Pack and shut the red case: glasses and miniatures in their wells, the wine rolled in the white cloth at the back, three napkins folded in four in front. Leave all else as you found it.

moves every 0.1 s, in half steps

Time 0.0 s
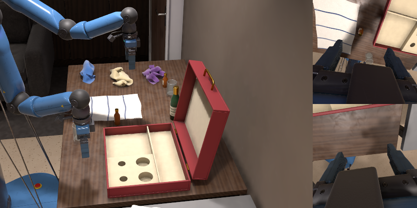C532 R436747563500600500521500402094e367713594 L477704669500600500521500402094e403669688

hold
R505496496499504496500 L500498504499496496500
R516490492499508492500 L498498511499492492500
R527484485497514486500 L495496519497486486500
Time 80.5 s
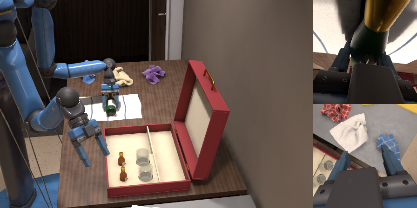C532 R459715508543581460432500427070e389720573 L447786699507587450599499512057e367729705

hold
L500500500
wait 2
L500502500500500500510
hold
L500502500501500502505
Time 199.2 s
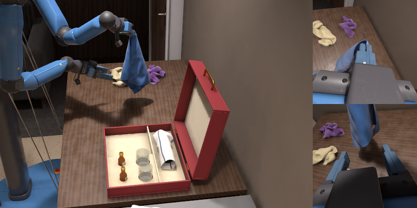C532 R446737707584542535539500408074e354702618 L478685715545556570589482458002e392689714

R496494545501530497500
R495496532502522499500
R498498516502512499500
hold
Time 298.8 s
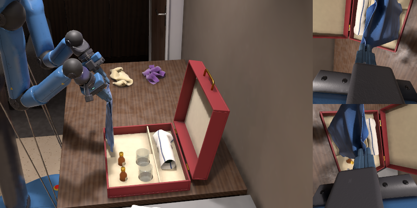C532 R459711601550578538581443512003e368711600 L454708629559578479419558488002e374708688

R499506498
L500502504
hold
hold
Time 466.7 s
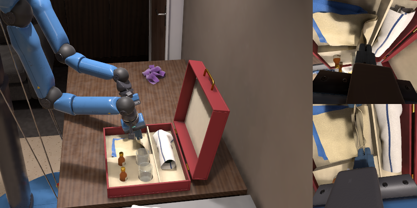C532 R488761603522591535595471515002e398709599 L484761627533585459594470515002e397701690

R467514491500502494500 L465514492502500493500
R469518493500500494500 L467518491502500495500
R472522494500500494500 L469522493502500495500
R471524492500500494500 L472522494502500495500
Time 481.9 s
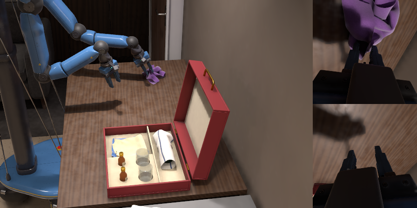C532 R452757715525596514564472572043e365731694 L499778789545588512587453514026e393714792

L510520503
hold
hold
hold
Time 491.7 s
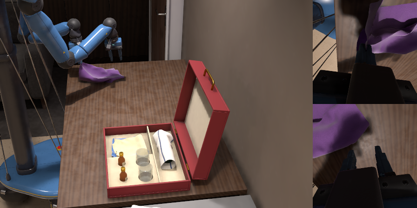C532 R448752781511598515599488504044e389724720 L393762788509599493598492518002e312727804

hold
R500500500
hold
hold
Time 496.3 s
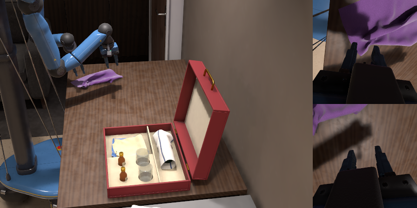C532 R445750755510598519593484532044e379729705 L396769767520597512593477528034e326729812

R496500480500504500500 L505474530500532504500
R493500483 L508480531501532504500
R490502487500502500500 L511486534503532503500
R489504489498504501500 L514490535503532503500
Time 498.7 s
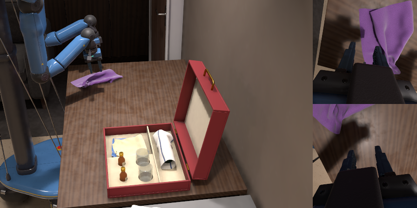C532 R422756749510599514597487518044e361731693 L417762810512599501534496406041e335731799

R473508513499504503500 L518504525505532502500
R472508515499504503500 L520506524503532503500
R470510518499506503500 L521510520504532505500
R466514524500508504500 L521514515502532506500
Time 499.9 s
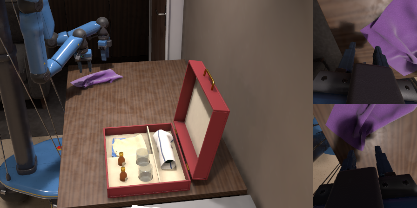C532 R405762761505599511600494507044e361731692 L427769820503600499478500402041e350731802

hold
hold
L504500499 B499500500
L509500501 B496501500
L513498501 B493501500
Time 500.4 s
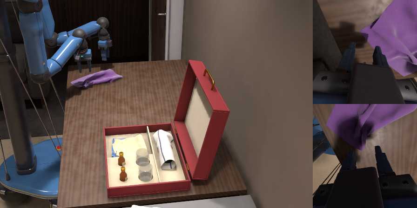C532 R405762761504599512600495507044e360731692 L427770820503600499478500402041e350731802

L518498502 B490501500
L520498503 B488501500
L525498503 B487501500
L527498503 B486501500
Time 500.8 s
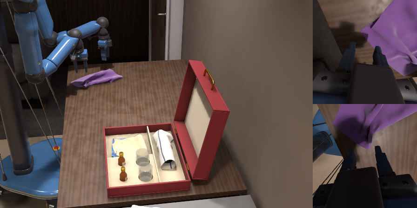C532 R399762761505599511600494507044e355731691 L427769820503600499478500402041e350730802

L529500502 B486501500
L527500503 B486501500
L525500503 B487501500
L523498504 B488501501
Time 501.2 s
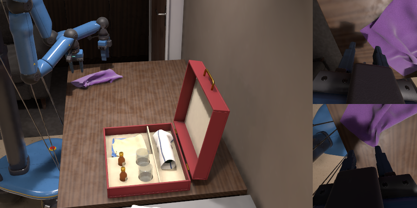C532 R394762760505599511600494507044e349731691 L427770819503600499478500402041e349729803

L518500502 B491501501
L515500501 B493501500
L511500500 B496501499
hold
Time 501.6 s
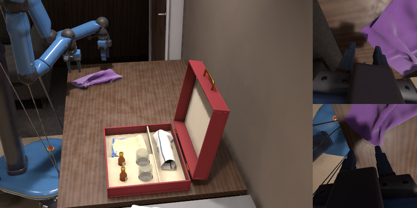C532 R390762760505599511600494507044e346731690 L427769819503600499478500402041e349728803

hold
hold
hold
hold
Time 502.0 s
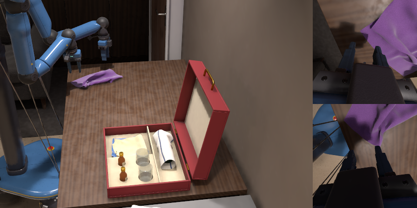C532 R390762760505599511600495507044e346731690 L427769819503600499478500402041e349728803

R493508509498502501497 L501506502500504500500
R486520520496504501500 L503512503499506503500
R481530529494506500500 L506520504499508503500
R480536536494508500500 L508524505499512503500
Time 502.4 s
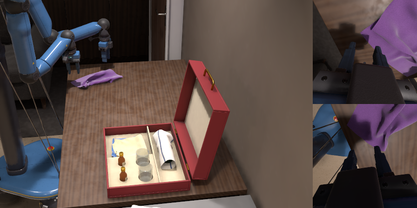C532 R387767764505600508600495504041e347731692 L428773820501600498473499404041e350728803

R477540539494510500500 L508526505499514503500
R474540538493508503500 L507526506499514503500
R476540537494508502500 L506526504499512503500
R478540532494508500500 L506528504499512503500
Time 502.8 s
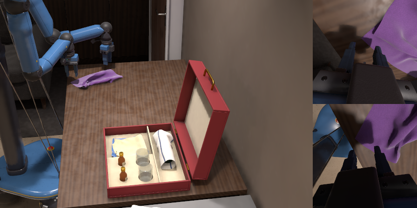C532 R382777773504600502600496497041e350731698 L430779821499600497463497407041e352727804

R484546525496506500500 L504534500498510501500
R488548518498504501500 L501538497
R493540509 L499532496500502500500
R498530501 L498524494
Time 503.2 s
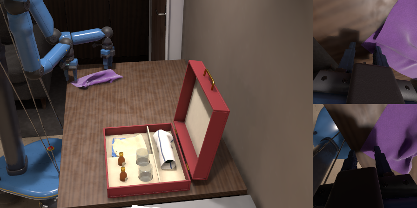C532 R380786776504600500600496495041e350731701 L430786821498600497460496409041e353727804

R499516498 L499512496
hold
hold
R500502500 L500502500
R500504500 L500504500
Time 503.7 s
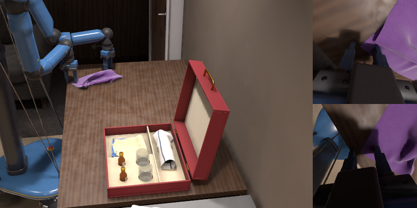C532 R380787776504600500600496495041e350731701 L430787820498600497460496409041e353727804

R500506500 L500506500
R500506500 L500506500
R500506500 L500506500
R500506500 L500506500
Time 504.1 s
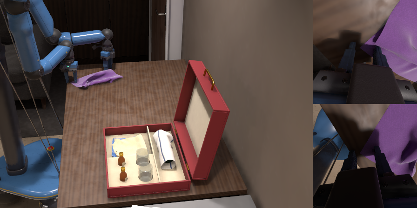C532 R380789776504600500600496495041e350731701 L430789821498600497460496409041e353727804

R500506500 L500506500
L500506500
hold
hold
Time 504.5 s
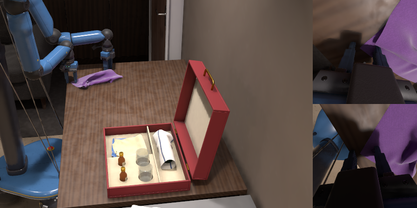C532 R380789776504600500600496495040e350731701 L430789821499600497460497409041e353727804

R502506499498500501495 L499506498498500501497
R502508499500500500491 L499508498498500501493
R504508500 L499508496
R506506500499500498487 L499508496498500501489
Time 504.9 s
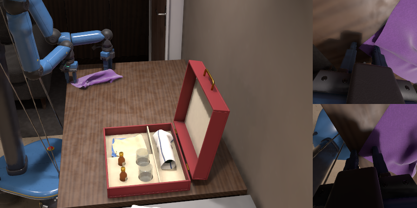C532 R380789776503600500600497495027e350731701 L430789820499600497460497409031e353727804

hold
R506506500499500498494 L497508497499500503493
R506506500 L496506495
R504506499500500500496 L499506496500500500497
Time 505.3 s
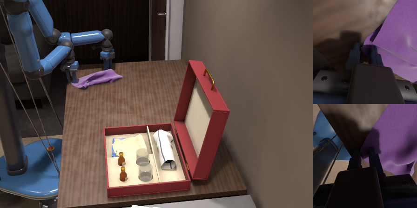C532 R381789776504600500600496495017e351731701 L430789820498600497460496409021e353727804

R506506498 L499506496
R504506499500500500496 L499506496500500500495
R504506499
R502506499500500500497 L499508498500500500496
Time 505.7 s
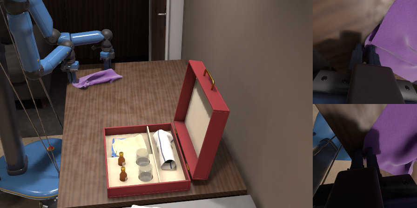C532 R381789776504600500600496495009e351731701 L429789819499600497460497409013e352727804

R504506499
R502506499499500503497 L499508498500500500496
R502506499
R504508499 L499508498501500502497
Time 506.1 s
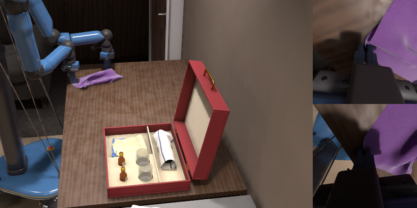C532 R382789776504600500600496495004e351731702 L429789819499600497460497409002e352727804

R504508499500500500500
R504506499500500500495 L499508496
hold
L497508497
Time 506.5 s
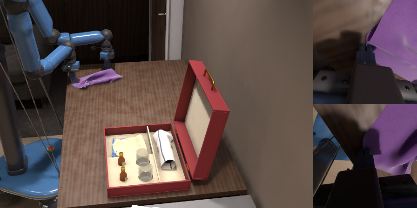C532 R382789776504600500600496495002e351731702 L429789819498600497460497409002e352727804

hold
hold
L497508499498500501500
hold
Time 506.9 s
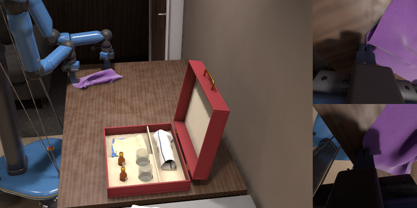C532 R382789776504600500600496495002e351731702 L429789818499600497460497409002e352727804

hold
R506502498502500499500 L498502501499492503500
R509496495503500497500 L499496503499484503500
R514488492505500496500 L502488506498476501500
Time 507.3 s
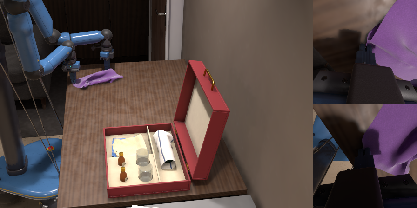C532 R384789775505600502600495495002e351731701 L429789819498600496467495406002e352727804

R517480493505500496500 L503478507498470501500
R517476493504500494500 L503476507497468503500
R517476493506500493500 L501476508497468503500
R519478493506498493500 L501478508497468503500
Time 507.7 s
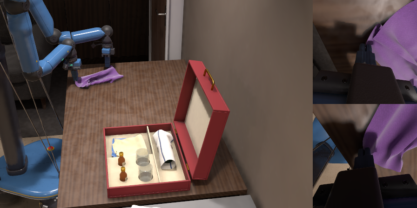C532 R388783774509599506599491495002e350731698 L429783821498600493491493401002e353727805

R519478493506498493500 L503478507496470501500
R517478493506500493500 L503478507498470501500
R517478493507500495500 L501478508499468503500
R521478492507500495500 L501476508497468503500
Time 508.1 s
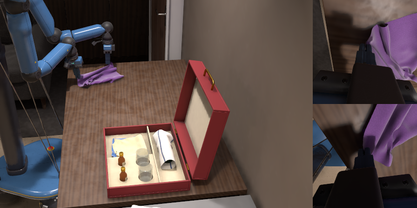C532 R391779773513599510599488495002e349731695 L430779822498600491512492401002e354726806

R523476493506500493500 L504474509496468501500
R528474494505498492500 L505474509494468500500
R534472493505496492500 L508472510493470498500
R536470494506496493500 L508470510493470498500
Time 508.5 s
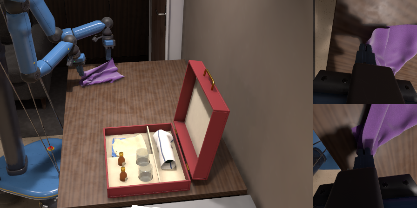C532 R398773771519597516598482496002e348731694 L431772824501599486538487409002e355726808

R538470494508496493500 L507470508491470499500
R538470494507496491500 L506470510491468499500
R536468494507496491500 L508470510492468497500
R537468496507496491500 L508470510492470497500
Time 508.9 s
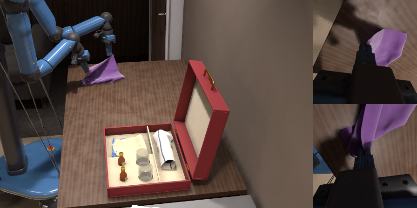C532 R407766770524595522597476498002e348731694 L433766826507598480559480421002e356725810

R536470494505496492500 L509470512491470499500
R538470494505496492500 L509468512491470499500
R538470494507496491500 L509468512493470498500
R539468496507496491500 L508470510491470499500
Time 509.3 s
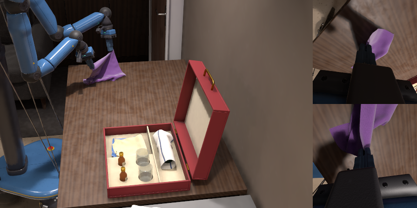C532 R415759769529591528595470500002e349731695 L435759829512596476575475438002e357725812

R541466495506494493500 L507468508490470497500
R543466496506494493500 L510466509488470496500
R547466499506492493500 L510466509485472495500
R549466500504492494500 L510466509485472495500
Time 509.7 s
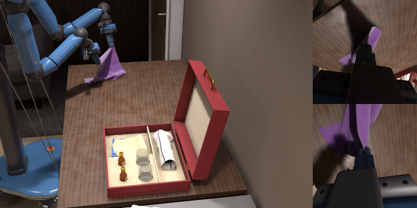C532 R425751768531589534594466504002e353731697 L437752830521593470585468459002e357724814

R549466500504492494500 L511466506485472495500
R549464500503492492500 L511464506485472495500
R549464500505492492500 L510464509485472495500
R549464500506492493500 L509464507483472496500
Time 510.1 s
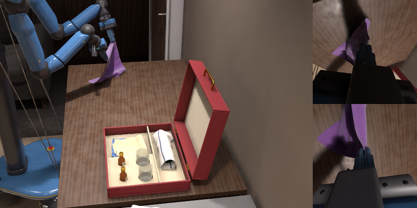C532 R435745769533586539592461508002e359730702 L439745832530589466590462480002e357724816

R548462501504492494500 L509462507483474496500
R548456503503490492500 L509458507484476493500
R552450506505490490500 L509452507485476489500
R552448506504490488500 L508448505486476486500
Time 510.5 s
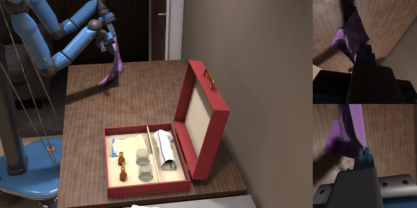C532 R446735769535582545589456513002e368728706 L441735833542582462590456502002e356724818

R549446505502488489500 L508448505486480486500
R540456504500490489500 L504458505489484489500
R527470504502494493500 L503470503493488492500
R513484501 L503484501496494495500
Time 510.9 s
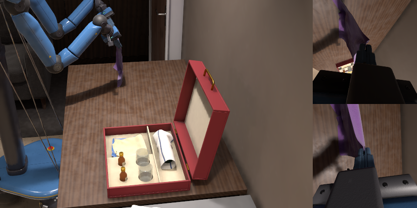C532 R455726771537579549584449518002e376725709 L442726834553575461584449517002e355724818

R504494499
L499500503500500500500
hold
hold
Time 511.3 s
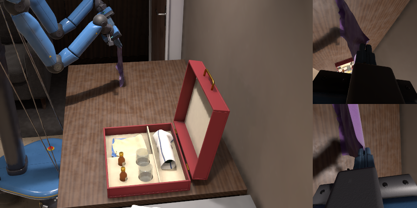C532 R455725771537579549584449518002e377725709 L442726834554574461584449518002e355724818

R499496498 L500496500
R499484498e498486501 L500484500e500486500
R499468498e497468499 L498468501e500468500
R499456498499500498500e500458500 L498454501e500458500
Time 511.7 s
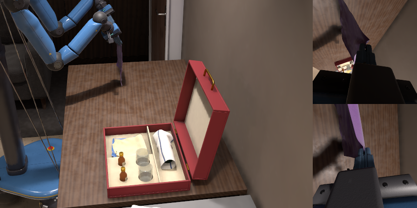C532 R456720771538579549584449518002e377721709 L442721834554574461584449518002e355721819

R499448498e503456503 L498448501e503456503
R499452498e503458503 L498450501e503458501
R500460500e500460500 L498458501e500460500
R500462500e500460500 L500462500e500460500
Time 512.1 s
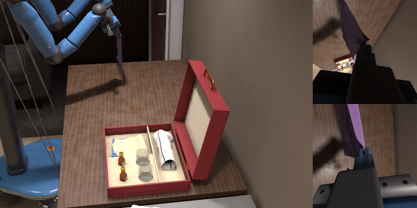C532 R455711771538578549584448518002e377712710 L442711834554574461584449518002e355711819

R499462498e500460500 L501462502e499460498
R499472498e494462496 L500472500e494462496
R499488498e494478496 L498486501e494478496
L498498501
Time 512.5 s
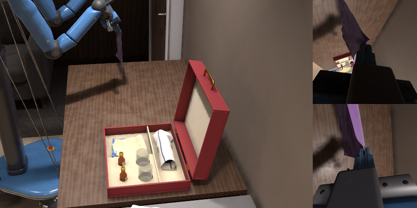C532 R455706771538579549584448518002e376705709 L442706834554575461584449518002e355704818

R499500498
hold
hold
hold
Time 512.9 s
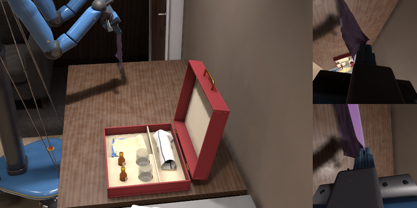C532 R456706771538579549584448518002e376705709 L442706834554575461584449518002e355704818

hold
hold
hold
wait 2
B500499500
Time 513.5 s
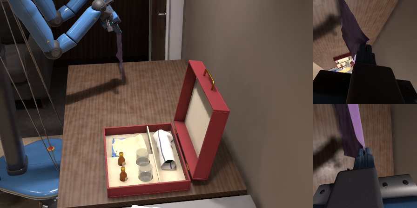C532 R455706771538579549584448518002e376705709 L442706834554575461584449518002e355704818

B501493500
B503483499
B505472498
B507463498
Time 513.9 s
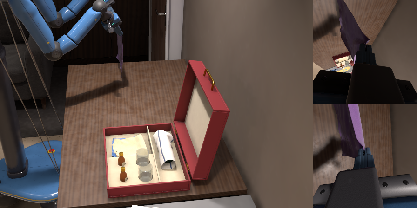C532 R457705765538579548584448518002e379705703 L444706829554574460584449518002e357704812

B508455497
B509448497
B510442497
B511439497
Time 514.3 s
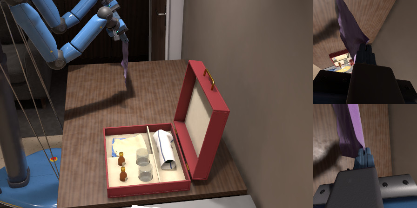C532 R467706742538579548584448517002e387705681 L454706805553574460584449517002e367704790

B511436496
B511434496
B512434496
B512436496
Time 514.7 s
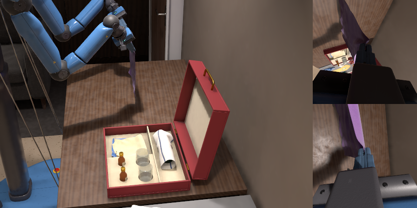C532 R479705709539579548584448516002e397705653 L467706772553575459584449516002e378704763

B510440496
B509445497
B509452497
B508459498
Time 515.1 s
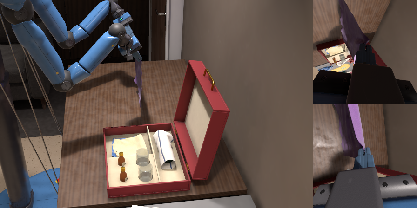C532 R487705685540578548584448515002e405705629 L477706748552575459585449515002e387704739

B505468498
B504477499
B502487499
hold
